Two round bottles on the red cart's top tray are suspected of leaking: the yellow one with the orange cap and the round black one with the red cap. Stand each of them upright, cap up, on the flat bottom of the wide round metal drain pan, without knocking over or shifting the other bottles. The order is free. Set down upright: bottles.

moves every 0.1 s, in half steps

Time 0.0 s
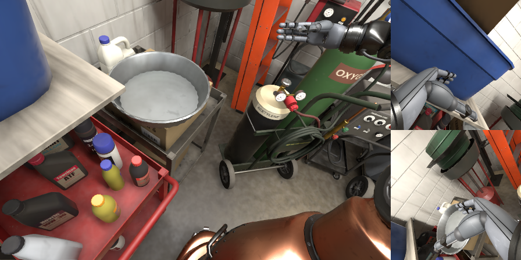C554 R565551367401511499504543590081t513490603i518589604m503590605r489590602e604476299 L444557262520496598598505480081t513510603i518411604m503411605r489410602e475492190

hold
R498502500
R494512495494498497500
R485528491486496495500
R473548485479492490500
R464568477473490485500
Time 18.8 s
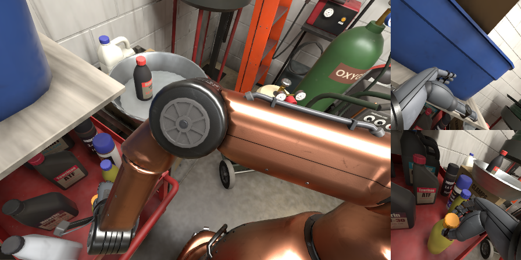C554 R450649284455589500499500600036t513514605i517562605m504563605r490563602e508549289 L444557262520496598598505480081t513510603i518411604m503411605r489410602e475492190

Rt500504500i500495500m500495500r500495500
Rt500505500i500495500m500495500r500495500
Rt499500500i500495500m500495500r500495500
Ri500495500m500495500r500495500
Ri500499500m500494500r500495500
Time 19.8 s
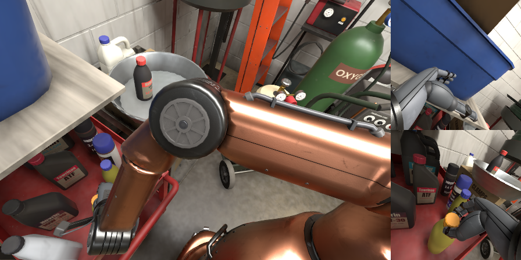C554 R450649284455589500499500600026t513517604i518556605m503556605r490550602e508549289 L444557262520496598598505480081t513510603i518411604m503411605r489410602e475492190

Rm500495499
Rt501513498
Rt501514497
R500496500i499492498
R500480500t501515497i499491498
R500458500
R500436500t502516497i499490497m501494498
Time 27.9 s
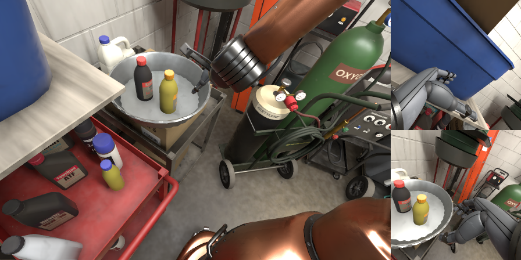C554 R515586350460589521546500589058t513504604i518575605m503574605r490575602e570486314 L444557262520496598598505480081t513510603i518411604m503411605r489410602e476492190

done
